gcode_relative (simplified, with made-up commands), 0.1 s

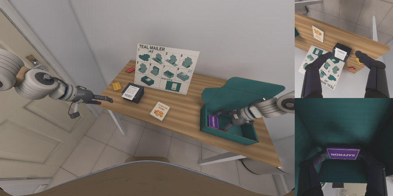R 341 -407 882, 14 40 -91, -94 33 0, 79, tips 0 -50 146, 0 45 146. L 375 211 1042, 36 -40 -85, 13 92 -38, 60, tips 0 39 146, 0 -39 147. Base. Head 0 52. Camera 92 -1 1434, 62 0 -79, 0 -100 0

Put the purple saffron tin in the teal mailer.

T1 G91 G1 X0.0 Y0.0 Z0.0 A0.0 B0.0 C0.0 S64.0
T2 G91 G1 X0.0 Y0.0 Z0.0 A0.0 B0.0 C0.0 S60.8
